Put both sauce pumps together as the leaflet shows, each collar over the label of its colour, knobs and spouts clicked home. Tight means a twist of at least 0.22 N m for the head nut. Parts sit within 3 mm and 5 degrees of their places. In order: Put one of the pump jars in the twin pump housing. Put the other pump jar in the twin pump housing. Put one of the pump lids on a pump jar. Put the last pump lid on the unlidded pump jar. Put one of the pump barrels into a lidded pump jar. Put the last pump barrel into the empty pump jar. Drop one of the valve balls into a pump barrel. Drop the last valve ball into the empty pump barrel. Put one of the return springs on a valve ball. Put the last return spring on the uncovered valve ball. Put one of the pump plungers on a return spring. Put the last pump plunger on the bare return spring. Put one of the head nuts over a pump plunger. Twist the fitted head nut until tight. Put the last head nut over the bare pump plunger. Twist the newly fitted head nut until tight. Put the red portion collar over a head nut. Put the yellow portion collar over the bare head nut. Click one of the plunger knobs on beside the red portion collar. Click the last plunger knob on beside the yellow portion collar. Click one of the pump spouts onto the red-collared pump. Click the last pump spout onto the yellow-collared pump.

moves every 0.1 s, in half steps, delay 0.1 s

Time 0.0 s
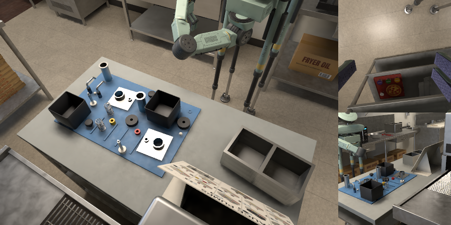C554 R517695552500600500575500434120e512670469

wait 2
R504498499501502497500
R512496499501504494500
R518494498502508492500
R527492496503512486500
R534488496505514482500
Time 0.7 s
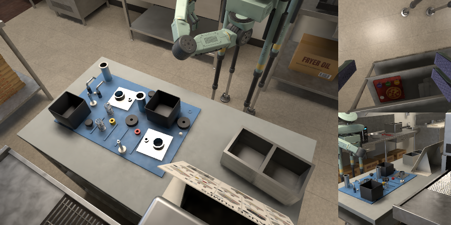C554 R520694551505600501572497431120e512670469

R540484495505518479500
R545480491506522477500e499512498
R553474489507526471500e499514496
R556468484510528469500e499520496
R561460480513532465500e498524497
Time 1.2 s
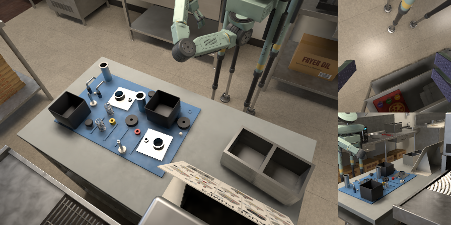C554 R532688549527596504556488418120e511674469

R564454473514536464500e497524499
R564448466517540462500e497528499
R563440457521542459500e499530498
R562432449521546457500e497532499
R558424436526550453500
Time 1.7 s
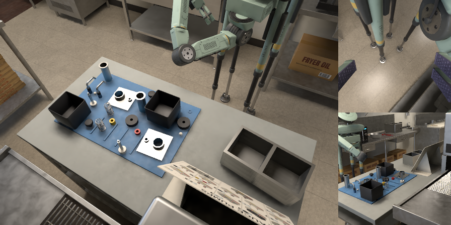C554 R549674540558581503519490402120e511680468

R552420426529552454500e497536499
R542420416532554454500e501536497
R536416403535558452500e499534503
R530418395535564455500e491532516
R529420389532572462500
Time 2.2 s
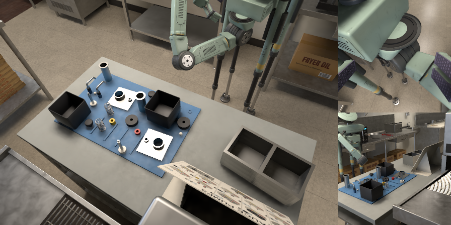C554 R561653518584553487472522407120e511689468

R523428388528580469500
R508432383523588473500
R486440379518592473500e462492586
R462450383515592473500
R440458391511592473500
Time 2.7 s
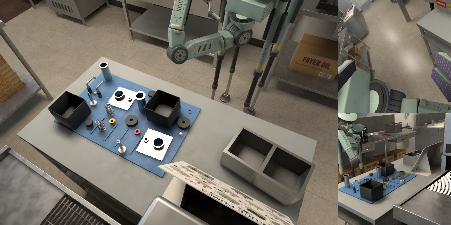C554 R563635487568541439428553455120e503689482

R419464398508594476500
R403472411504592485500e478486592
R424488426507566514500e485468595
R472510441518522551500e492448580
R510528450531486571500e501428562
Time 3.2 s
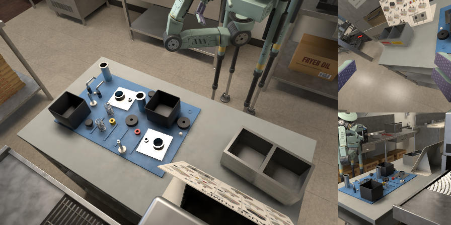C554 R543629463515545412419557515120e498685505

R520540458539470572500e505426554
R511544466541466561500e509430549
R503550472543464553500e513436547
R496550476542466544500e515440543
R489552481541466540500e518442541
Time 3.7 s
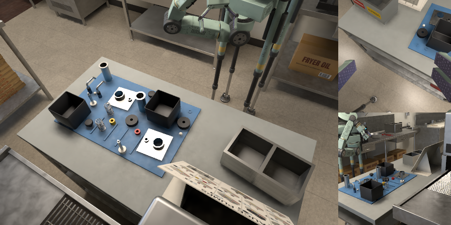C554 R546640453501578437400499498120e499667518

R483550490537470530500e520448537
R479548495537472523500e520452537
R477544498536474517500e520454530
R477540501533476514500e520460525
R475536505528480510500e518466524
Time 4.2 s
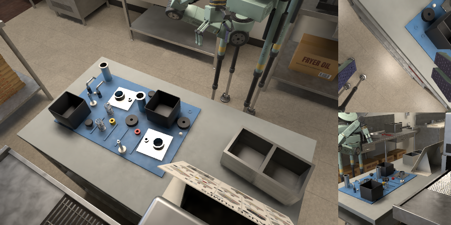C554 R541653450493594467407482468120e504653528

R476532507524482508500e517470522
R478528507522484504500e516474520
R481524508518488502500e515478514
R484520508514490500500e512482514
R487516506512492499500e510484510
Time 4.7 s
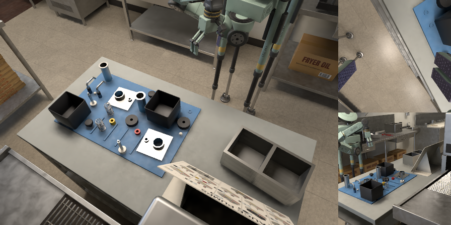C554 R535661452493599487414487451120e509645533

R489512505507496500500e509488506
R493506504506498501500e505494504
R497502502503498501500e503496501
hold
hold
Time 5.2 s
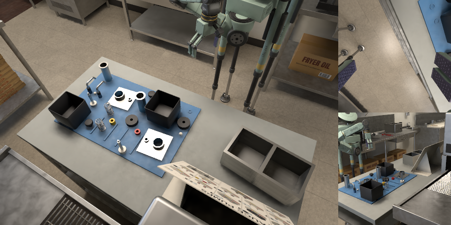C554 R533663453493599492416490447120e510643534

hold
R500496500
R500490500e500490500
R500484500e500484500
Re500488500
R500498500
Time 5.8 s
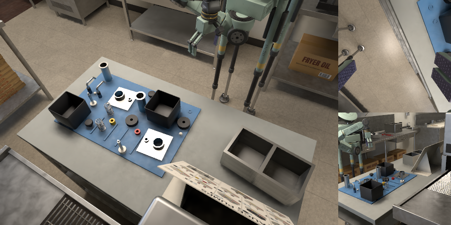C554 R533661453493599492416490447120e511641534

hold
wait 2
B504499502
B514496505
B526493509
B537490512
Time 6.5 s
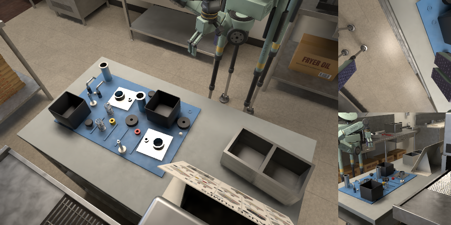C554 R532660452493599492416490446120e509640532

B546488516
B555485519
B560484521
B564483522
B565483522
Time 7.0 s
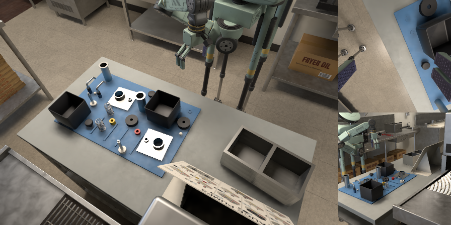C554 R517661431494599492420490442120e489640510

B564484522
B559485521
B554486519
B547487516
B538490513
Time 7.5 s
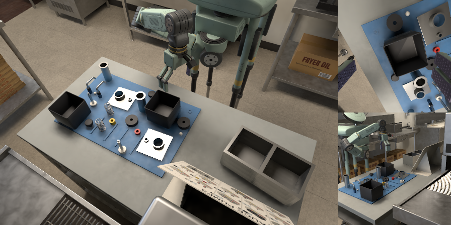C554 R500661403494599491424490435120e466640480

B528493510
B516496506
hold
hold
hold
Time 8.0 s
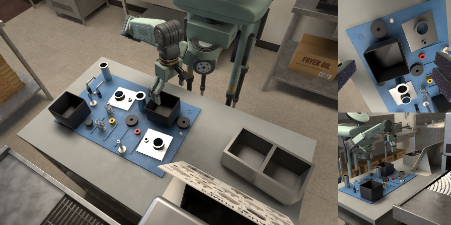C554 R493661392495599491426490433120e457640468

hold
hold
hold
hold
R490522514504490499500
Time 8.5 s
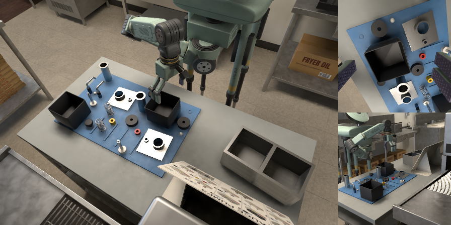C554 R494661392495599491426490433120e458640468

R481544530506480498460
R475564538508474497460e485540549
R474576540509470496460e497526563
R479574533509472496460e499520556
R486562522508476497460e495524532
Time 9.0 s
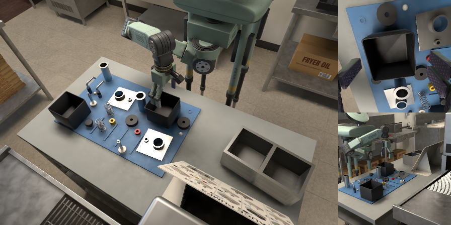C554 R489675400498600497442496419103e455648477

R492544513506484498462e497516517
R499526506502490499500e501506512
R499512503e503498508
hold
hold
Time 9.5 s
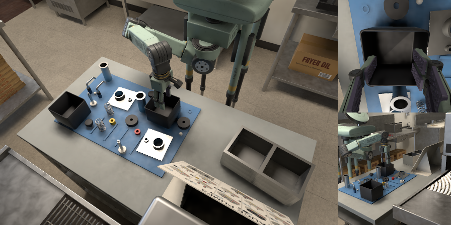C554 R487684403500600500451500413060e454651482

hold
R502520499
R500544500502500499500
R499560498
R500564500
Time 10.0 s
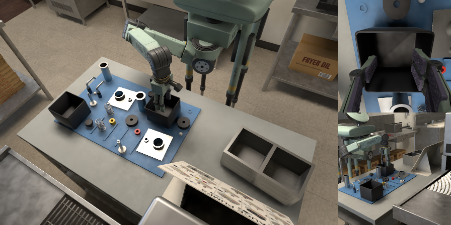C554 R487690403500600500451500413060e454653482

R500560500
R500548500498500501520
R500526500
R500508500
hold
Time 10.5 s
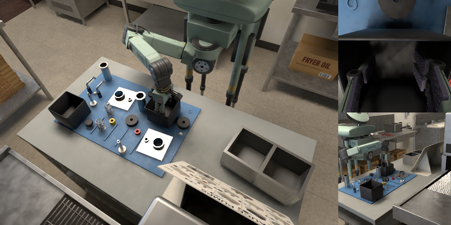C554 R487702403500600500451500413069e452660483

hold
hold
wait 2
R500482500
R500466500
R500462500
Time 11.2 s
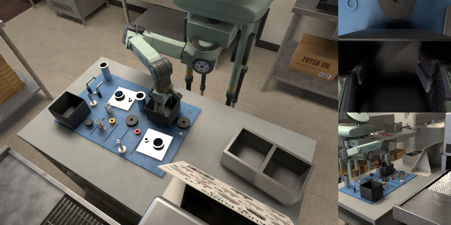C554 R487701402500600500451500413078e452659483

R500466500
R500480500
hold
hold
hold
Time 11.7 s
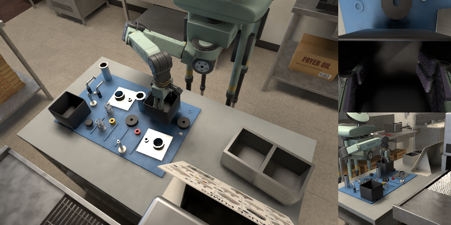C554 R487694403500600500451500413078e453656483

R517482489
R535462474500502500500
R557454456500504500500
R571454447500504500500
R579456442500504500500
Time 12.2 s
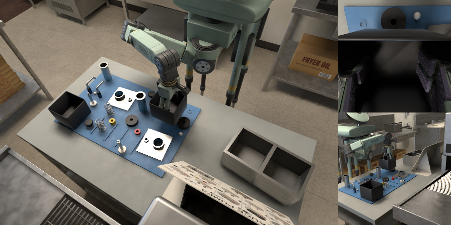C554 R496687396500600500449500414078e454650475

R582460440e518464398
R582464440500504500500e518478391
R581468438e520490387
R582472440499504498500e531488392
R584474438499504498500e536496389
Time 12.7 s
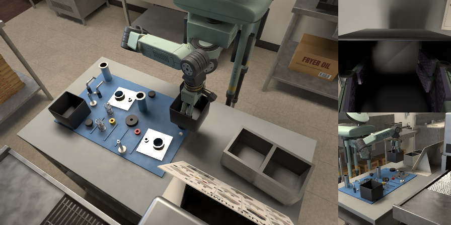C554 R518677380500600501447500415078e459640448

R582476440e545494395
R586478437500502500500e551502390
R584482438500504500500e559498405
R584484436499504498500e568486418
R584484436497504499500e572494420
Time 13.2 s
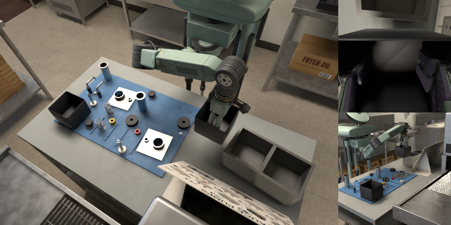C554 R540671363500600502444501417078e472639419

R586486437497504499500e575506418
R586490437e580504426
R584492436500504500500
R583496437498504501500
R584498436497504499500
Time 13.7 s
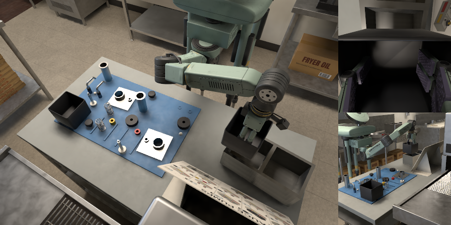C554 R563668346500600502441502419078e494638398

R586502435
R584504436497504499500
R581508438
R576512441497504499500
R561516451
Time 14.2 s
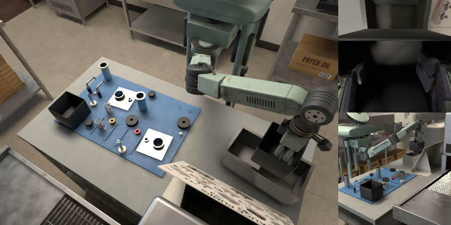C554 R586669329500600502438501421078e521639386

R545518463497502499500
R526518475
R514514485
R506508494
R501502497
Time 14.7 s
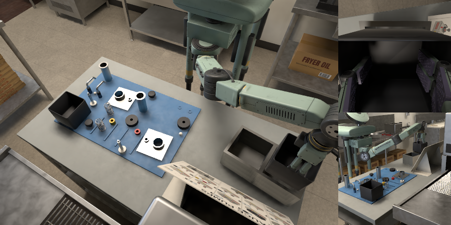C554 R595674322500600501437501422078e536643383

hold
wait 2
R500504500
R498510501
R498512501
R500508500
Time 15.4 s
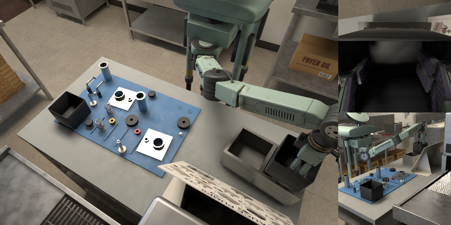C554 R595675322500600501437500422078e535643383

R500510500
R500514500
hold
hold
hold
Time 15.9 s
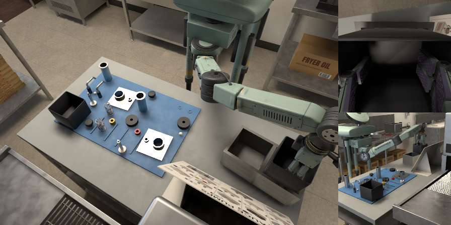C554 R595678322500600501437501422078e534645382

hold
hold
R500526500
R500556500
R500580500
R500584500
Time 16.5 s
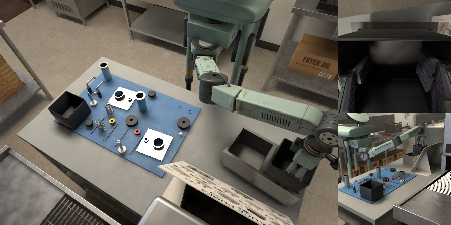C554 R595684322500600501437500422078e532647381

R498576501
R498560501
R500534500
hold
hold
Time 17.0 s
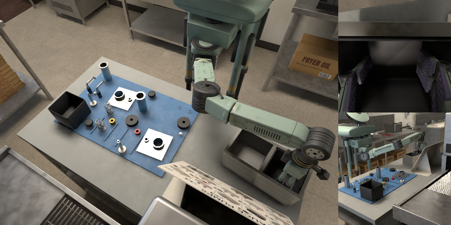C554 R595701322500600501437500422078e526654379

R500500500502500499490
R500500500502500499490
R500500500500500500490
R500500500500500500490
hold
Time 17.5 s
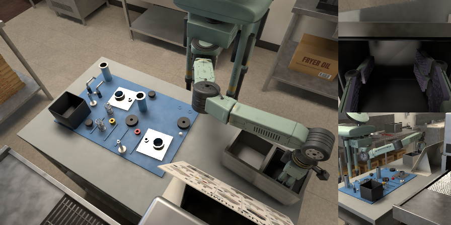C554 R595701322500600501437501422067e526654378

hold
hold
hold
R500472500
R498442501
R490426510
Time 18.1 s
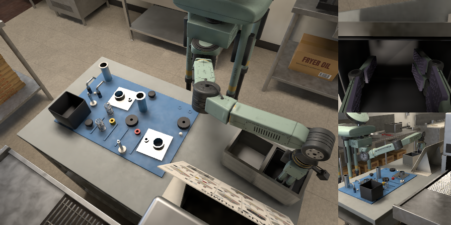C554 R595699322500600501437501422062e527653379

R475426520500500500497
R449436532500498500500
R430450543
R415466550501498502500
R409480552
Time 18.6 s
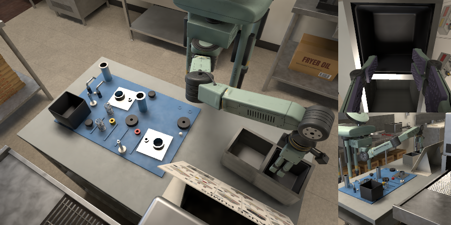C554 R586682328501600500438501422059e518645384

R405490549503498501500
R404496548
R405502545502498499500
R399506544
R400510541501496502500
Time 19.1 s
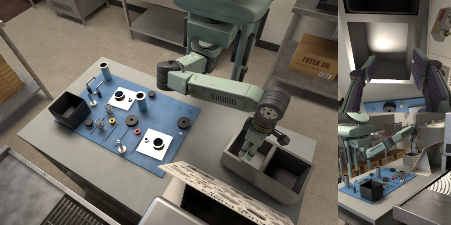C554 R561679341500600500439500421059e493642396

R398512538
R398514535
R399516532503498501500
R399518532
R398518531502498499500
